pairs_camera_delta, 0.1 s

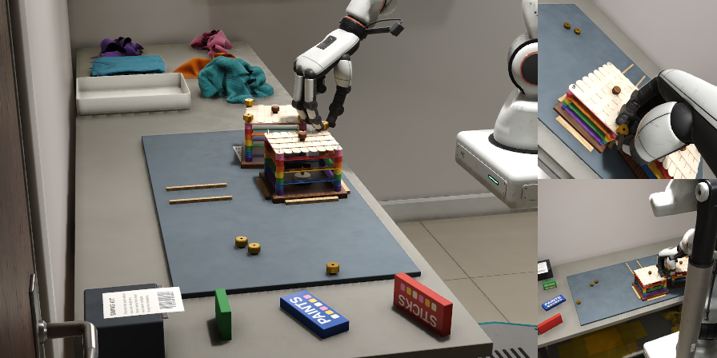R 119 -127 1937, 2 94 35, -91 16 -39, 11, tips 20 50 176, 34 84 178, 8 80 177, -14 58 82, -31 59 74. Base. Camera 711, 0 -93 -36

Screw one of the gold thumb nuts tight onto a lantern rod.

position x=+0 y=+0 z=-1 rotation rx=+0.5 ry=+10.0 rz=+4.5 grip=-11 thumb thumb_x=+3 thumb_y=+17 thumb_z=-6 index index_x=-2 index_y=-8 index_z=-3 middle middle_x=+0 middle_y=-7 middle_z=-3 ring ring_x=+0 ring_y=+1 ring_z=-2 little little_x=+0 little_y=+1 little_z=-2 | base forward=+0 left=+0 turn_left=+0.0
